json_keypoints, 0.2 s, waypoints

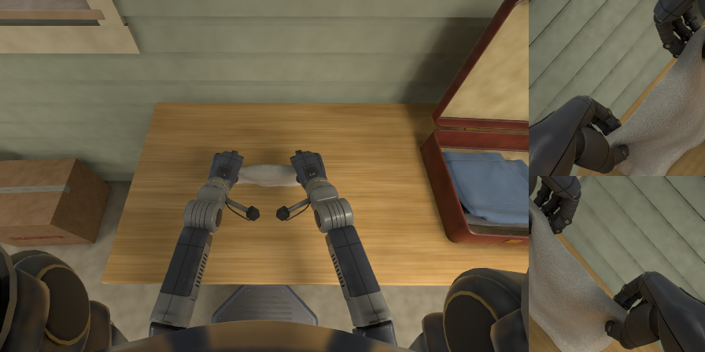R 484 -91 937, 51 1 -86, 82 31 49, 12, tips 15 34 124, 21 60 126, 4 61 126, -13 55 122, -28 57 109. L 481 93 937, 52 2 -86, -83 27 -49, 11, tips 15 -33 124, 21 -60 125, 4 -58 125, -13 -53 121, -28 -55 109. Base. Head 1 60. Camera 98 1 1560, 50 1 -87, 2 -100 0
{"right": {"points": [423.0, -92.2, 1040.0, 471.2, -96.3, 929.1, 497.4, -86.5, 944.7], "thumb": [15.2, 33.6, 124.4], "index": [21.2, 60.2, 125.6], "middle": [4.0, 61.0, 125.6], "ring": [-12.6, 55.1, 121.8], "little": [-27.7, 56.9, 109.4]}, "left": {"points": [419.5, 90.6, 1040.2, 468.5, 96.8, 929.8, 494.2, 88.3, 945.0], "thumb": [15.2, -33.2, 124.4], "index": [20.8, -60.2, 125.4], "middle": [3.6, -58.2, 125.3], "ring": [-13.0, -53.3, 121.2], "little": [-28.0, -55.1, 109.3]}, "base": [0.0, 0.0, 0.000], "head": [0.018, 1.048]}

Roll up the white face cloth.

{"right": {"points": [404.9, -92.7, 1027.1, 453.9, -96.7, 916.5, 479.2, -87.2, 931.7], "thumb": [15.3, 35.0, 124.2], "index": [21.1, 59.0, 125.1], "middle": [4.0, 61.5, 125.6], "ring": [-12.6, 54.9, 121.8], "little": [-27.6, 56.9, 109.5]}, "left": {"points": [402.4, 90.2, 1027.7, 452.4, 96.1, 917.8, 476.5, 88.2, 932.2], "thumb": [15.1, -34.6, 124.0], "index": [20.7, -58.4, 124.7], "middle": [3.6, -57.2, 124.9], "ring": [-13.0, -53.6, 121.6], "little": [-27.8, -55.8, 109.4]}, "base": [-0.1, 0.5, 0.000], "head": [0.020, 1.046]}
